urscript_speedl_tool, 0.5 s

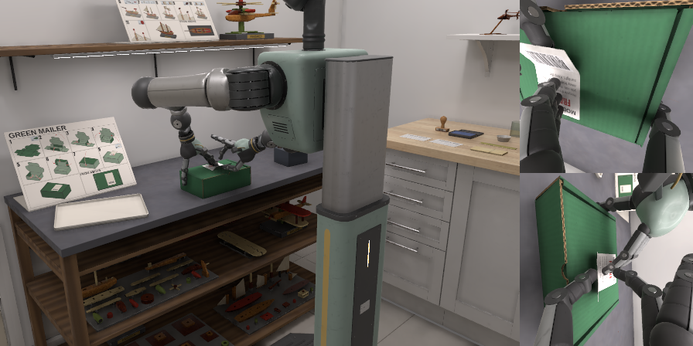R -147 507 1720, -80 49 36, -36 -86 36, 22, tips 0 -23 146, 23 103 129, 0 17 147, -23 95 135. L -247 553 1725, 22 95 22, -71 31 -63, 126, tips 0 76 145, 23 -74 147, 0 -74 146, -23 -75 146. Base. Camera 1423, 0 31 95, 100 1 0

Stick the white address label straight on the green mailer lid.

speedl(in_tool([0.005, -0.003, -0.010, 0.00, 0.00, 0.00]), a=5) # right
rq_move(209) # right
set_thumb([0.000, -0.004, 0.000]) # right
set_index([0.000, 0.000, 0.000]) # right
set_middle([0.000, 0.003, 0.000]) # right
set_ring([0.000, 0.000, 0.000]) # right
speedl(in_tool([0.001, 0.000, -0.001, 0.00, 0.00, 0.00]), a=5) # left
rq_move(18) # left
set_thumb([0.000, 0.000, 0.000]) # left
set_index([0.000, 0.000, 0.000]) # left
set_middle([0.000, 0.001, 0.002]) # left
set_ring([0.000, 0.002, 0.001]) # left
set_base([0.000, 0.000, 0.000])
